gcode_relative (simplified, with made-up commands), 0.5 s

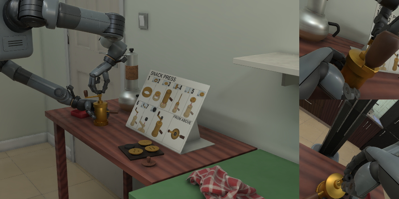R 481 -85 166, 0 0 -100, -93 38 0, 15, tips 17 29 123, 25 60 124, 6 61 125, -13 41 63. L 484 -82 42, -14 -87 -47, -99 16 0, 49, tips 17 -13 123, 26 -79 125, 6 -80 125, -14 -43 57. Base. Camera -669 -1480 616, 71 66 -27, 68 -73 0

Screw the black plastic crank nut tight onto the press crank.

T1 G91 G1 X0.2 Y1.5 Z-0.3 A-0.1 B-0.3 C-53.5 S0.0
T1 M100 (index) 0.0 -1.0 0.4
T1 M100 (middle) 0.0 -1.0 -0.7
T1 M100 (ring) -0.1 0.6 -3.8
T2 G91 G1 X0.0 Y0.0 Z0.0 A0.0 B0.0 C0.0 S34.6
